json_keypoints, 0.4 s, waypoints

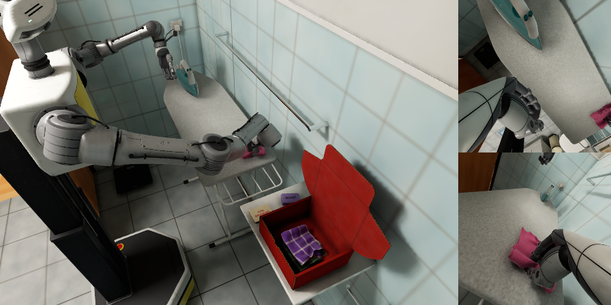R 715 -8 35, 0 7 -100, 2 100 7, 6, tips 17 42 132, 24 63 134, 6 66 134, -11 64 131. L 502 484 261, 0 -93 -38, 1 -38 93, 22, tips 15 -31 134, 25 -69 136, 7 -70 135, -11 -70 131. Base. Camera 283 -881 999, 24 67 -70, 92 -39 -6
{"right": {"points": [715.3, -15.5, 154.6, 714.6, -20.7, 34.0, 715.0, 5.5, 35.7], "thumb": [17.4, 42.0, 131.6], "index": [24.5, 63.3, 134.0], "middle": [6.3, 65.7, 133.9], "ring": [-11.1, 63.8, 131.5]}, "left": {"points": [502.8, 594.9, 306.0, 502.5, 475.8, 280.3, 502.3, 491.5, 241.6], "thumb": [15.4, -31.5, 134.3], "index": [24.6, -69.4, 135.6], "middle": [6.7, -69.5, 135.2], "ring": [-11.1, -70.1, 131.3]}, "base": [0.0, 0.0, 0.000]}

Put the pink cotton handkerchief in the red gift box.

{"right": {"points": [715.4, -13.1, 152.8, 714.6, -15.8, 32.4, 715.0, 4.2, 33.6], "thumb": [17.4, 46.6, 130.9], "index": [23.5, 59.0, 133.1], "middle": [6.3, 62.1, 133.9], "ring": [-11.1, 60.8, 131.5]}, "left": {"points": [503.2, 594.8, 305.9, 503.0, 475.7, 280.3, 502.7, 491.4, 241.5], "thumb": [15.1, -31.9, 134.3]}}
